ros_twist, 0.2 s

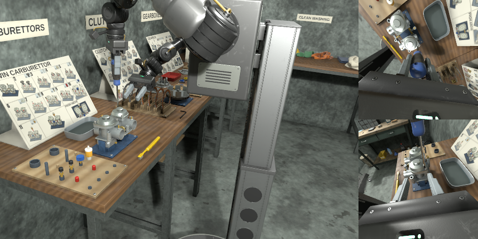R 416 -129 1008, 13 90 -43, 99 -15 0, 48. L 455 -53 1134, 2 1 -100, 63 -78 0, 33. Base. Camera -19 987 1428, 18 -90 -40, -97 -23 6

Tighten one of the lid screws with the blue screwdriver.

right_twist: {linear: {x: 0.000, y: 0.000, z: 0.000}, angular: {x: 0.00, y: 0.00, z: 0.00}}
right_gripper: {position: 0.048}
left_twist: {linear: {x: 0.003, y: 0.002, z: 0.045}, angular: {x: 0.00, y: 0.00, z: 0.00}}
left_gripper: {position: 0.000}
cmd_vel: {linear: {x: 0.000, y: 0.000}, angular: {z: 0.00}}
